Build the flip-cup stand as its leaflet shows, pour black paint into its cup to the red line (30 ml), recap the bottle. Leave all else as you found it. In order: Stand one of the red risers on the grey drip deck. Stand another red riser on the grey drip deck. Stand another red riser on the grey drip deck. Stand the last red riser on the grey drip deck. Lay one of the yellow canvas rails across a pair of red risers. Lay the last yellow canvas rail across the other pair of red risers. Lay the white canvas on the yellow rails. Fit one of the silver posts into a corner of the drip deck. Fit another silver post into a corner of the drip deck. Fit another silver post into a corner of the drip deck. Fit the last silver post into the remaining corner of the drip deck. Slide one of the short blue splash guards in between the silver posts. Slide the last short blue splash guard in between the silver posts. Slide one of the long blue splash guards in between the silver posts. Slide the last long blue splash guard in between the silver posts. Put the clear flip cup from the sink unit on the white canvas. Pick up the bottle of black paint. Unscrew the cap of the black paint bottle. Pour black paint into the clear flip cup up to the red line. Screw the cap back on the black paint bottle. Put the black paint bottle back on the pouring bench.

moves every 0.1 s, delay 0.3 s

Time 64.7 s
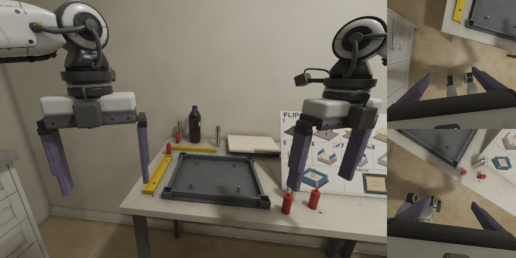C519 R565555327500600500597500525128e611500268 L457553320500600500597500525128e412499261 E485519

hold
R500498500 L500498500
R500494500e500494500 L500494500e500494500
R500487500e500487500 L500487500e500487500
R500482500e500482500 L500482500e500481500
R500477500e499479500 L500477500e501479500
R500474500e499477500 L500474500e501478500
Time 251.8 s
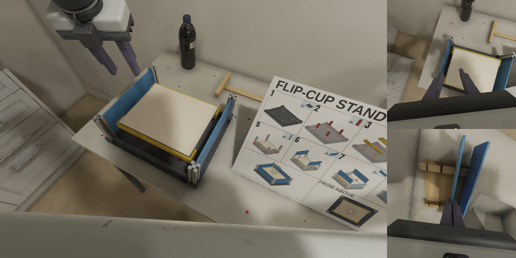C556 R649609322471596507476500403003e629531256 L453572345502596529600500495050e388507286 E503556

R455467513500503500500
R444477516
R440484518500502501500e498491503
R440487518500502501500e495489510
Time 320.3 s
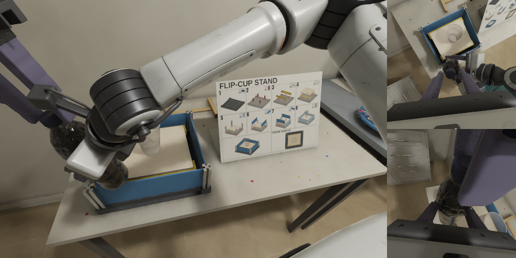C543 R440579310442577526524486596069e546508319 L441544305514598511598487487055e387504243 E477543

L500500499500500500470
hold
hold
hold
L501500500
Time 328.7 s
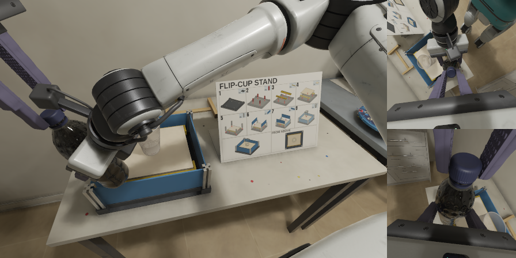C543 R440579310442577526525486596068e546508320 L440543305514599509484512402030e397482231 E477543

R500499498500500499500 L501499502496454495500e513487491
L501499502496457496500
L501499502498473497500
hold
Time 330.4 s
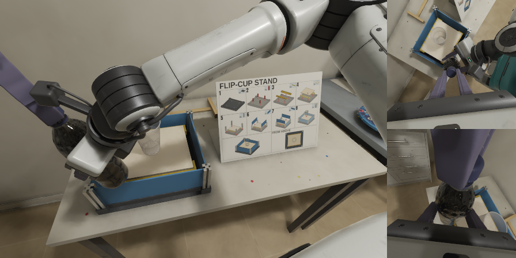C543 R440579310442578525525488596068e546508320 L441542305514598510577496437030e406474227 E477543

hold
hold
R501499500 L499499500
R503500501496503499500 L498491499
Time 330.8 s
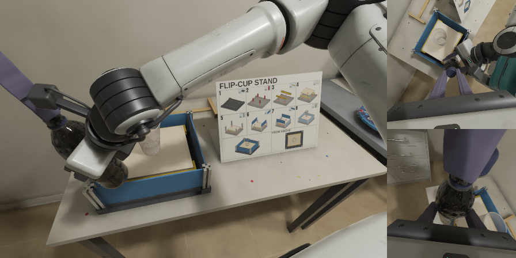C543 R440579310442578526525486596068e546508319 L440540305514598511577496436030e406473226 E477543

R506502503491506497500 L497485500
R510503505486509496500 L497498509503501498500
R513504507482511496500 L497518522506501496500
R514504508480512497500 L496533530508500494500
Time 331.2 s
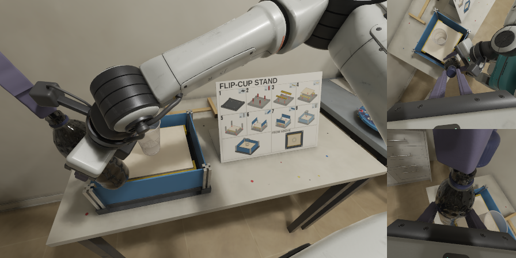C543 R440580310444579524527490596068e546508320 L440537304514598511577496436030e406473226 E477543

R514504508479513498500 L497538534509500493500
R514503508478514499500 L497540535510501493500
R514503508478514501500 L496540536510501493500
R514504509478514502500 L496540536510501493500
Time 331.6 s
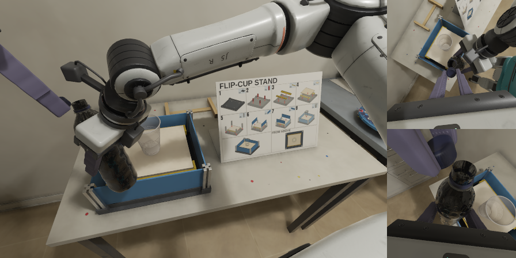C543 R446582313452587509543514589068e551511321 L438546314521596519576496435030e402477229 E477543

R514503508478513503500e524520503 L496540535511501493500
R511502505478513504500e523517501 L496540535511500492500
R506500500478511505500 L496540535510500493500
R502499492477507503500 L496540535510501493500
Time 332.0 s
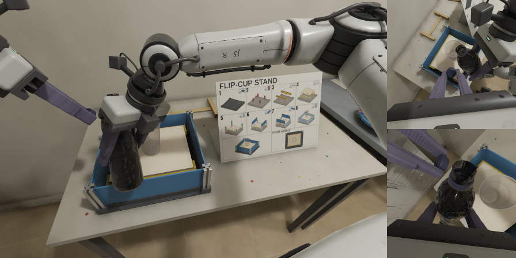C543 R452584317450586490560543568068e560520324 L437564330532589532574497433030e395488237 E477543

R500497487476502502500 L496539535510501493500
R499494488477500501500 L496535531509500493500
R500492492480500501500 L497528526508500494500
R500492495487500501500 L498519518506500497500
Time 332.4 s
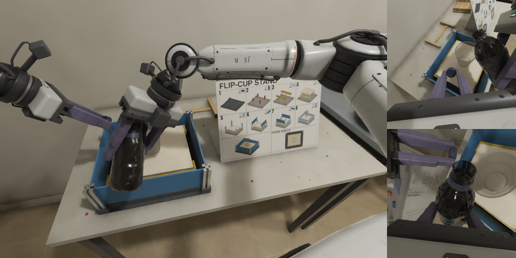C543 R454584315443576469564565540068e567529324 L435582345542580543573499432030e389503245 E477543

R500495497492500501500 L499512510503499498500
R500497498 L500505505
L500501502501500500500
hold
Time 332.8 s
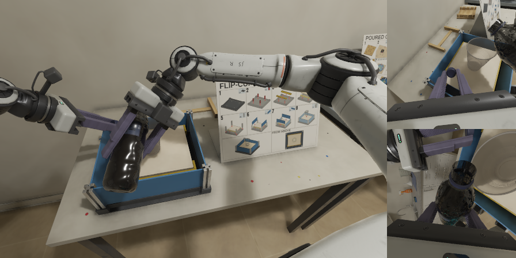C543 R454582312442564451563574523068e566537325 L434593355547572550573500432030e387519251 E477543

L500500499
hold
hold
R500499500499500500500
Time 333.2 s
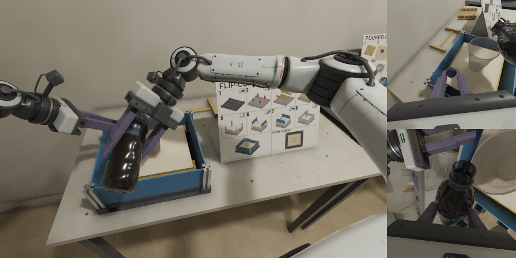C543 R454581312441563450563575521068e566538325 L434593356547572551573500432030e387521252 E477543

hold
hold
hold
hold
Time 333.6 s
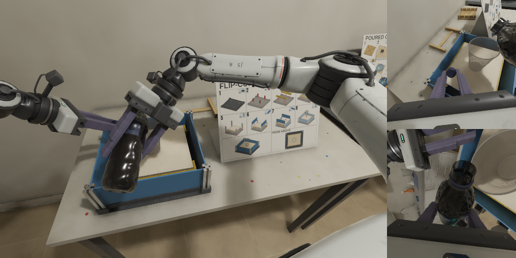C543 R454581312441563449563575521068e566538325 L434593356547572551573500432030e387521252 E477543

hold
hold
hold
hold
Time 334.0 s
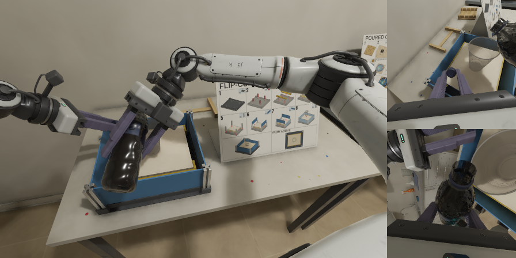C543 R454581312441563449563575521068e566538325 L434593356547572551573500432030e387521252 E477543

hold
hold
hold
hold
